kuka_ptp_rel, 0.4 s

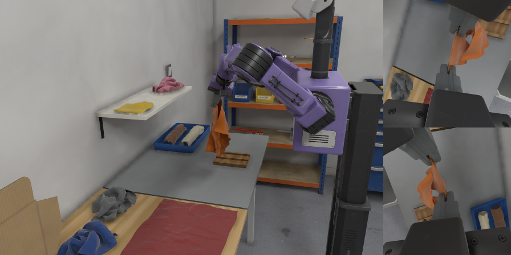R joints 118 49 87 118 -50 -91 10, 462 -88 381, 31 27 -91, 95 -9 29, 2. L joints 137 32 67 116 -56 -61 12, 459 -7 376, 38 -35 -85, -92 -14 -36, 2. Torso joints 806. Base. Camera 148 1323 732, 28 -90 -32, -96 -29 -3

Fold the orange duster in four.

R: PTP_REL {A1 0.35, A2 0.88, A3 -0.25, A4 0.25, A5 0.55, A6 -0.85, A7 -0.60}
R: GRIP(5.5)
L: PTP_REL {A1 -0.37, A2 1.07, A3 0.64, A4 -0.31, A5 2.16, A6 -3.09, A7 -1.03}
